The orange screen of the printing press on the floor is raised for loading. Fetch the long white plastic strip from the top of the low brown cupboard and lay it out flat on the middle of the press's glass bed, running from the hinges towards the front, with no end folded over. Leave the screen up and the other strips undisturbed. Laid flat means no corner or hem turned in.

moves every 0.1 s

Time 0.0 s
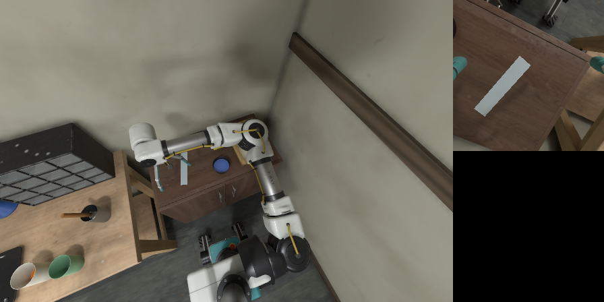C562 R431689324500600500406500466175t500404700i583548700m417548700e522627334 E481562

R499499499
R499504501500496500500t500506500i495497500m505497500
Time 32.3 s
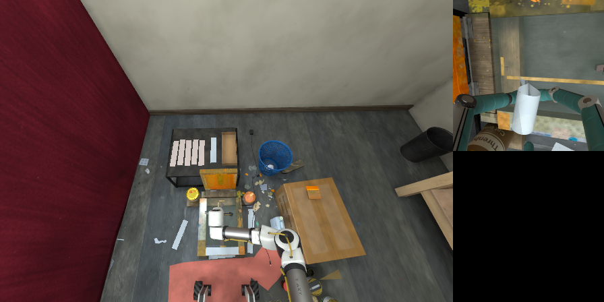C562 R486806293500597524453521414048t500493700i506504700m434539700e563695245 E500562

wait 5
R501498500
hold
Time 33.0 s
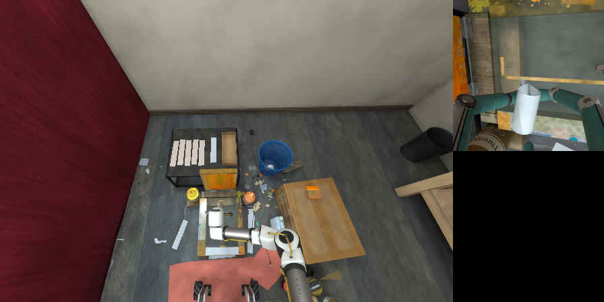C562 R486806293500597524453521414048t500493700i506504700m434539700e563696245 E500562

hold
hold
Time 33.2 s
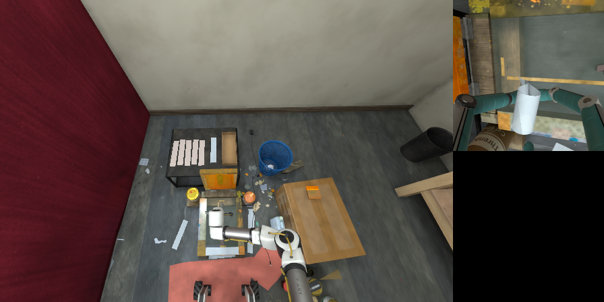C562 R486806293500597524453521414048t500493700i506504700m434539700e564696245 E500562

hold
R499511500500499500500
R498524499e487509495
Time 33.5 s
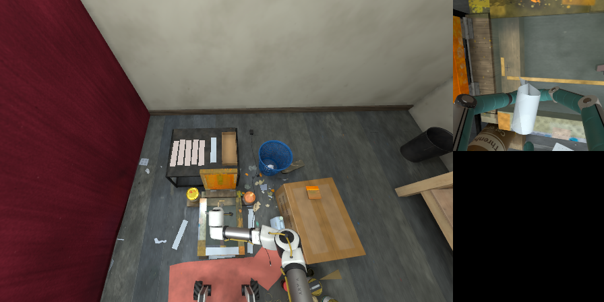C562 R486807293500597524453521414048t500493700i506504700m434539700e563696245 E500562

R497534495499498501500
R498535491498498501500
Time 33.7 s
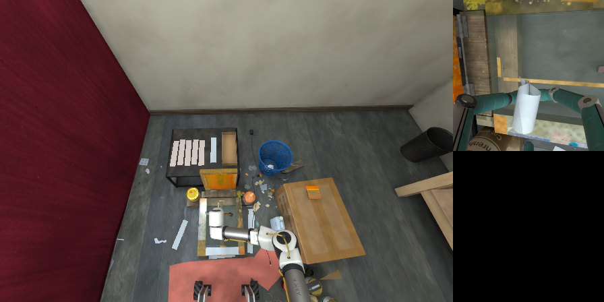C562 R486812293499597524454521414048t500493700i506504700m434539700e561697244 E500562

R499532483495499501500
R500529477493500500500
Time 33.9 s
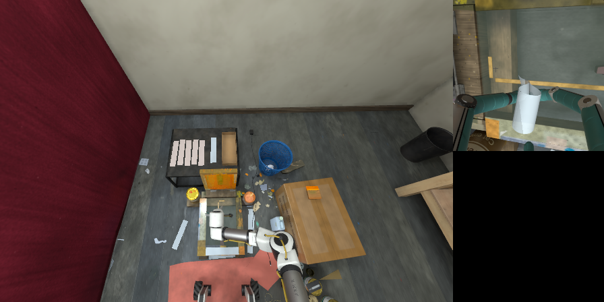C562 R486818290499598522454518413048t500493700i506504700m434539700e559700242 E500562

R501527474490500500500
R500526473488500499500
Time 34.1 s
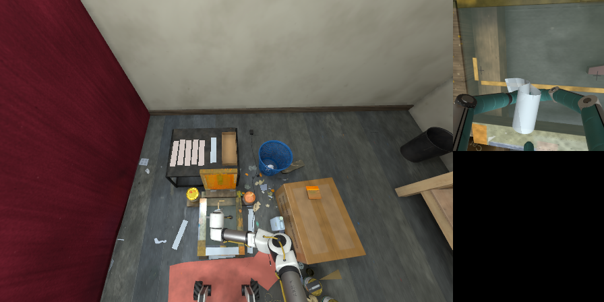C562 R486822286499599517454514412048t500493700i506504700m434539700e558702241 E500562

R500522477488500499500
R500518480489500499500
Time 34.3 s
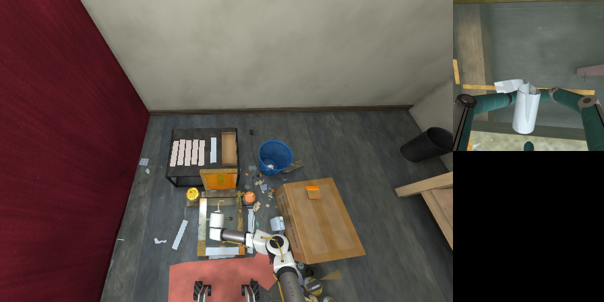C562 R486827282499599510454509411048t500493700i506504700m434539700e555703240 E500562

R500513484490500500500
R500509488492500500500
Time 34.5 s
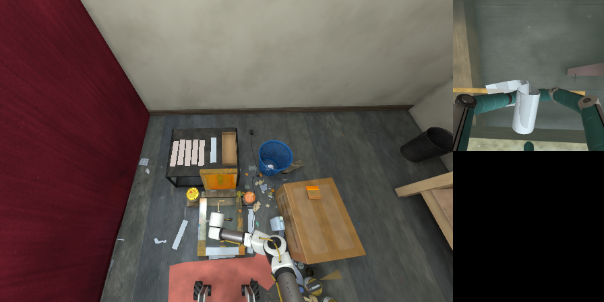C562 R486829279500600504454504411048t500493700i506504700m434539700e553704239 E500562

R500505492
hold
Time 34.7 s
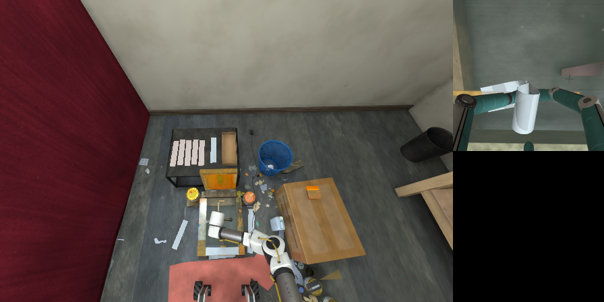C562 R486831277500600501454500411048t500493700i506504700m434539700e552704239 E500562

hold
hold
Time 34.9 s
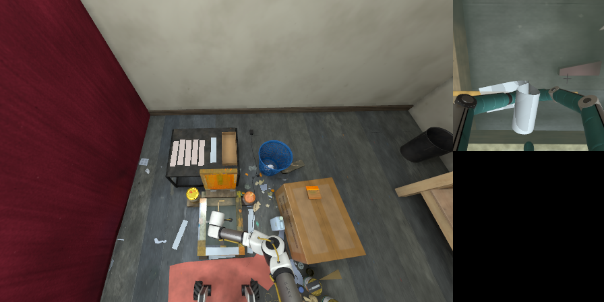C562 R486831277500600500454500411048t500493700i506504700m434539700e552704239 E500562

hold
Rt500497499i504502499
Rt500491502i509505503
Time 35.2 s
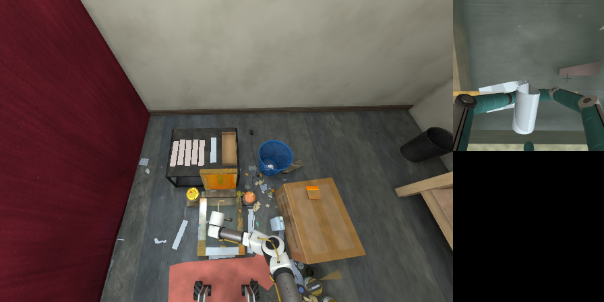C562 R486831277500600500454500411049t500493700i507504699m434539700e552704239 E500562

R500499500t500488503i510505503
Rt500488503i510505503
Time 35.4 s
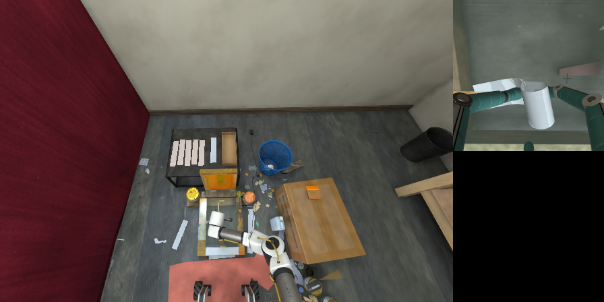C562 R486831277500600500454500411059t500485702i514508702m434539700e552704239 E500562

Rt500488502i510506502
Rt500488502i510506502
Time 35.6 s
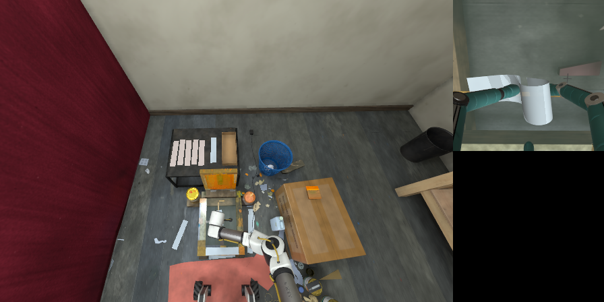C562 R486831277500600500454500411068t500478703i519511703m434539700e551704239 E500562

Rt500488502i510506502
Rt500488502i511506502
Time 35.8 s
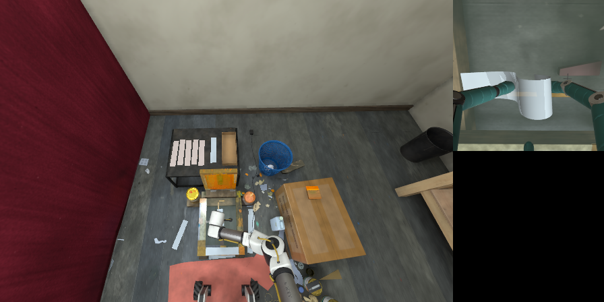C562 R486831277500600500454500411079t500470704i526515704m434539700e551704239 E500562

Rt500488501i511506501
Rt500488501i511506501
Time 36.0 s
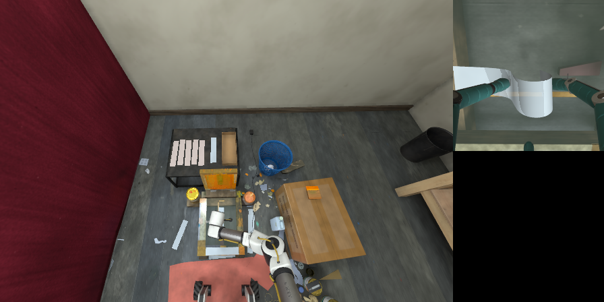C562 R486831277500600500454500411089t500462705i533519705m434539700e551704239 E500562

Rt500488501i511506501
Rt500488500i511506500
